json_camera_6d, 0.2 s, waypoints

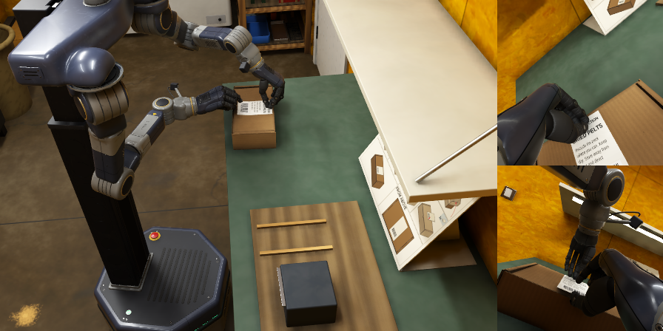R -41 -204 1645, 77 21 61, 60 -57 -56, 8, tips 14 30 123, 15 62 126, 7 44 74, -10 41 65, -21 39 59. L 72 -199 1639, -4 80 60, -100 -6 2, 0, tips 14 -38 124, 21 -47 124, 4 -48 123, -12 -50 121, -28 -53 109. Base. Camera 1870, -5 -74 -67
{"right": {"position": [-0.041, -0.204, 1.645], "rotation": [-0.234, -0.792, 0.564, 0.598, -0.574, -0.559], "gripper": 0.008, "thumb": [0.014, 0.030, 0.123], "index": [0.015, 0.062, 0.126], "middle": [0.007, 0.044, 0.074], "ring": [-0.010, 0.041, 0.065], "little": [-0.021, 0.039, 0.059]}, "left": {"position": [0.072, -0.199, 1.639], "rotation": [-0.049, 0.602, -0.797, -0.998, -0.061, 0.016], "gripper": 0.000, "thumb": [0.014, -0.038, 0.124], "index": [0.021, -0.047, 0.124], "middle": [0.004, -0.048, 0.123], "ring": [-0.012, -0.050, 0.121], "little": [-0.028, -0.053, 0.109]}, "base": [0.000, 0.000, 0.000]}

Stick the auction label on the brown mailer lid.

{"right": {"position": [-0.058, -0.192, 1.658], "rotation": [-0.227, -0.789, 0.570, 0.604, -0.574, -0.554], "gripper": 0.024, "thumb": [0.014, 0.015, 0.125], "index": [0.016, 0.063, 0.126], "middle": [0.007, 0.044, 0.074], "ring": [-0.010, 0.041, 0.065], "little": [-0.021, 0.039, 0.059]}, "left": {"position": [0.072, -0.196, 1.643], "rotation": [-0.049, 0.603, -0.796, -0.998, -0.062, 0.014], "gripper": 0.000, "thumb": [0.016, -0.050, 0.121], "index": [0.021, -0.046, 0.124], "middle": [0.004, -0.048, 0.124], "ring": [-0.012, -0.051, 0.122], "little": [-0.028, -0.053, 0.109]}, "base": [0.000, 0.000, 0.000]}
